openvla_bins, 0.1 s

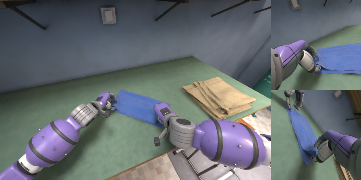R 125 134 549, 16 43 89, -34 -82 46, 34, tips 15 22 124, 21 71 125, 4 71 125, -13 72 122. L -121 78 611, 33 40 85, 6 90 -44, 33, tips 15 -23 124, 21 -71 126, 4 -71 125, -12 -72 122. Base. Head 5 42. Camera 496, 0 -74 -67

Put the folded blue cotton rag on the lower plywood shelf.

129 128 124 128 127 129 105 128 127 128 128 128 128 128 128 128 128 128 128 128 128 124 128 128 128 104 128 128 128 128 128 128 128 128 128 128 128 128 128 128 128 128 128
